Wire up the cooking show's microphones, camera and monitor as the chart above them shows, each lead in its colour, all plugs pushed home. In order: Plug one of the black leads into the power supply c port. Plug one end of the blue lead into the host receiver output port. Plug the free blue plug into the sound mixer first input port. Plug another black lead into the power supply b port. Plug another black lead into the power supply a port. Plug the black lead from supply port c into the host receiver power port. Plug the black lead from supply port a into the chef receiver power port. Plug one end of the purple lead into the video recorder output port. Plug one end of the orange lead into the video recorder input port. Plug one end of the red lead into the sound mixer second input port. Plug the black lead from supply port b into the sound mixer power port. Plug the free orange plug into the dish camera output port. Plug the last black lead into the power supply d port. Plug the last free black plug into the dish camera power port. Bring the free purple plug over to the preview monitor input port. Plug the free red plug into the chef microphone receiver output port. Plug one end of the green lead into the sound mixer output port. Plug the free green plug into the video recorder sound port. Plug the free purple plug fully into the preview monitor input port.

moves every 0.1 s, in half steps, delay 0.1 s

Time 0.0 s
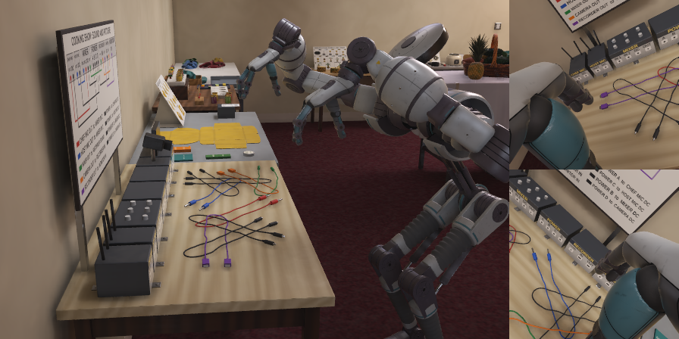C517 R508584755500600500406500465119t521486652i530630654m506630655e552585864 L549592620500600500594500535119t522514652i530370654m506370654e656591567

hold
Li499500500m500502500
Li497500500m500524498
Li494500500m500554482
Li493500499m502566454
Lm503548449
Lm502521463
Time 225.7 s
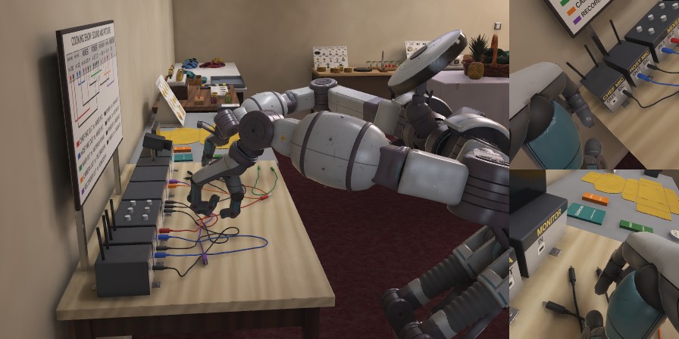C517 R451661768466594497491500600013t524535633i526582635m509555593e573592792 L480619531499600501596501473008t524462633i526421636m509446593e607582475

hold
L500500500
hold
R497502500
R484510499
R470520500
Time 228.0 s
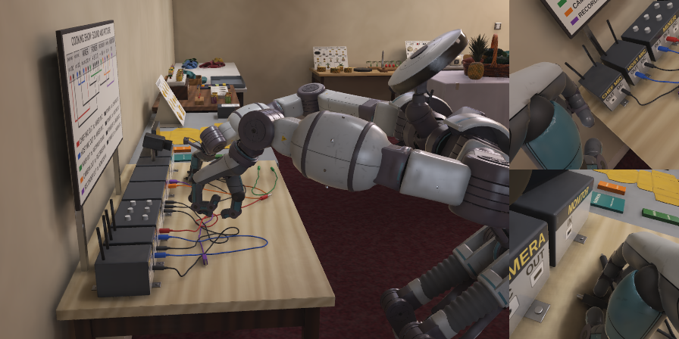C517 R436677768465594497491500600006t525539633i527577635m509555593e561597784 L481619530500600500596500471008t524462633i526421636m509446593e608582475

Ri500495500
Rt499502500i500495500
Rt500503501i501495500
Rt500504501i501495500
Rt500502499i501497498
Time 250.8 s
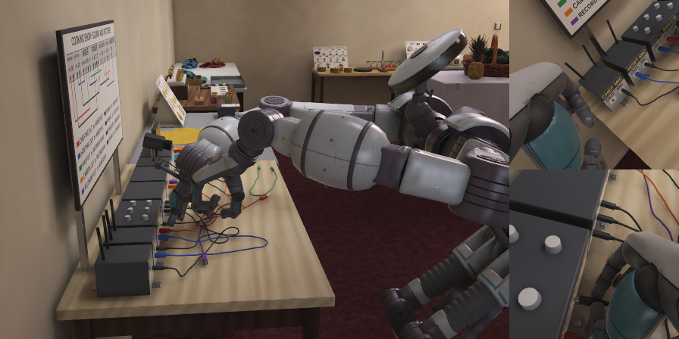C517 R437668630469592475502527596000t523546633i528571635m509555579e519596707 L481619530500600500596500471008t524462633i526421636m509446593e608582475

R492498499
R490498497
R490500497
R489500498
R489500498
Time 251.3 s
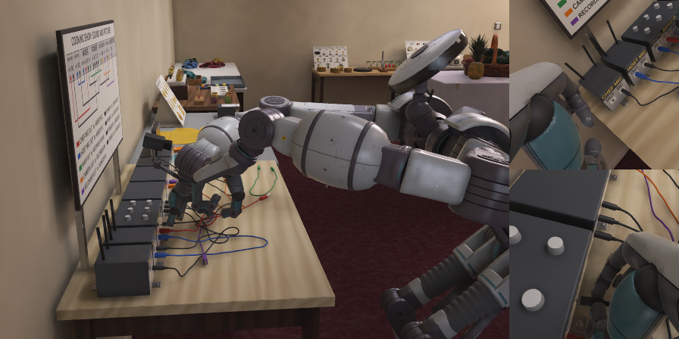C517 R437668630469592475503527596000t522546632i528570635m509556579e519596707 L481618531500600500596500471008t524462633i526421636m509446593e608582475

R489498498
R488496497
hold
R490500493500498500500
R488504494
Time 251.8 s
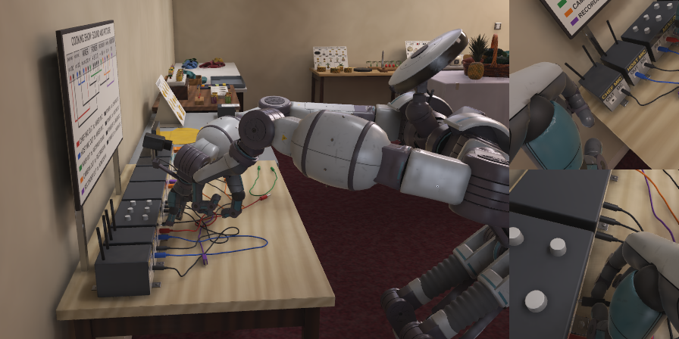C517 R436668630469592475503527596000t520546632i528570635m509556579e519596706 L481618531500600500596500471008t524462633i526421636m509446593e608582475

R488506497
R487504502
R488500504
R488498501
R488498497
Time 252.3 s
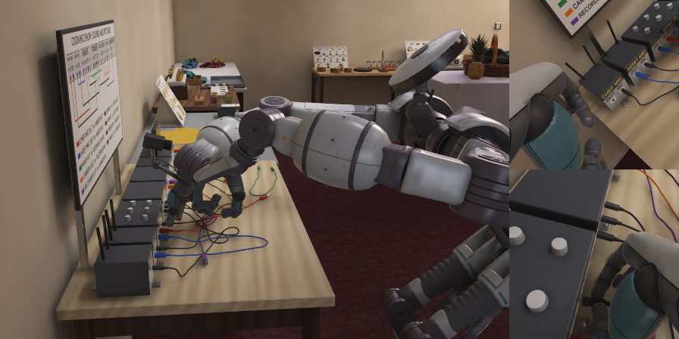C517 R436668630468591475502527596000t520546632i528570634m509556579e519596706 L481618530500600500596500471008t524462633i526421636m509446593e608582475

R486498495
R485500496
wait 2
Rt506514492i502485491
Rt503506497i501493497
Rt500499500i500499500
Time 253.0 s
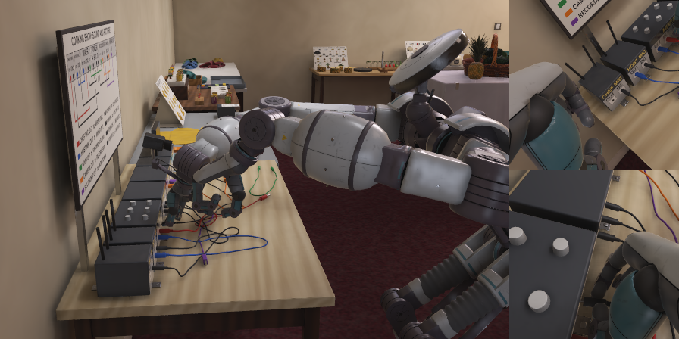C517 R435668630468591475502527596000t519547632i528570635m509556579e519596706 L481618531500600500596500471008t524462633i526421636m509446593e608582475

Ri500501500
Rt501499500
Rt501499500i500501500
Rt501498500i500502500
Rt500496500i500504500
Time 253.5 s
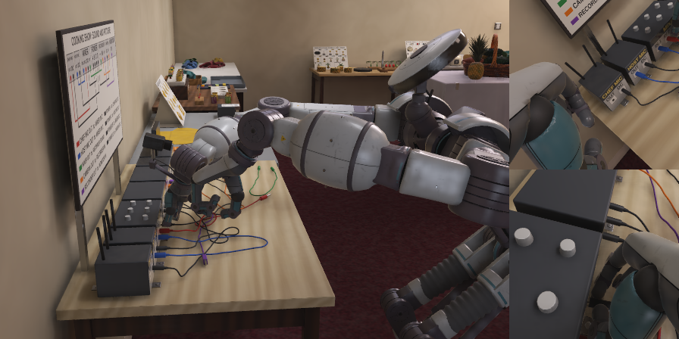C517 R433668630469591475502527596000t519545632i528572635m509556579e519596705 L481619530500600500596500471008t524462633i526421636m509446593e608582475

Rt500497500
Rt501498500i499502500m500499504
Rt503499501m500500507
R506500501t504499501i499500500m500500507
R511500502m500500508
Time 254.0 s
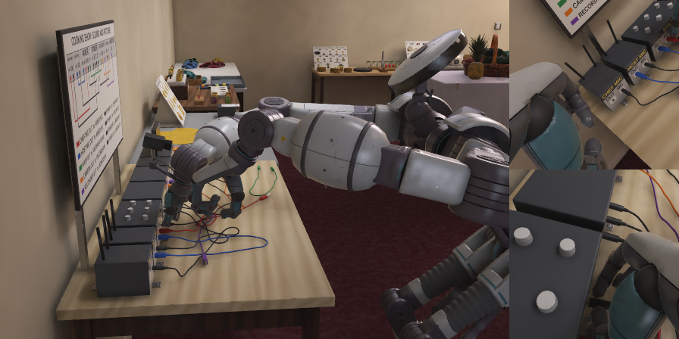C517 R434668630469592475502527596004t520541632i528576635m509555582e519596705 L481619530500600500596500471008t524462633i526421636m509446593e608582475

R518502504m499500507
R522504504i499500500m499499505
R524506502m500500503
R520506503t501500500
R511504502m500500501
